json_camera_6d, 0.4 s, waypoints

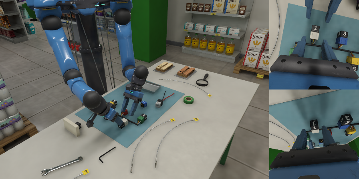R -93 156 954, 38 51 77, -77 -30 57, 46. L -38 119 1009, -32 94 6, -77 -30 56, 48. Base. Camera 693, -4 -85 -52
{"right": {"position": [-0.093, 0.156, 0.954], "rotation": [-0.522, 0.806, -0.281, -0.766, -0.297, 0.570], "gripper": 0.046}, "left": {"position": [-0.038, 0.119, 1.009], "rotation": [-0.546, -0.135, -0.827, -0.773, -0.301, 0.559], "gripper": 0.048}, "base": [0.000, 0.000, 0.000]}

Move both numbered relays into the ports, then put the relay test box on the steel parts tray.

{"right": {"position": [-0.079, 0.188, 0.990], "rotation": [-0.527, 0.805, -0.273, -0.762, -0.306, 0.570], "gripper": 0.045}, "left": {"position": [-0.051, 0.166, 1.016], "rotation": [-0.547, -0.147, -0.824, -0.768, -0.303, 0.564], "gripper": 0.048}, "base": [0.000, 0.000, 0.000]}
